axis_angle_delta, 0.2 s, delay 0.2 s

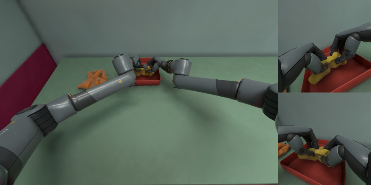R 721 -47 58, 10 67 -74, 98 8 20, 2, tips 17 39 122, 24 57 124, 6 57 124, -13 54 122. L 721 -1 65, 27 -26 -93, -96 3 -29, 1, tips 16 -39 122, 24 -55 124, 6 -57 125, -13 -51 121. Base. Head 0 49. Camera 128 0 535, 66 0 -75, 0 -100 0

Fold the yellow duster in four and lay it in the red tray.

right position: -0.9 -0.3 -0.6; rotation: 0.02 0.84 -0.54 2.7; gripper: 0.0; thumb: 0.1 0.7 -0.3; index: 0.0 -0.5 -0.2; middle: 0.0 -0.2 -0.1; ring: 0.0 0.0 -0.1
left position: -0.8 -0.3 -0.6; rotation: 0.02 0.84 -0.54 3.3; gripper: 0.0; thumb: 0.3 -1.4 -0.5; index: -0.1 0.9 -0.4; middle: 0.0 0.5 -0.3; ring: 0.0 0.0 0.0
base: 0.0 0.0 0.0
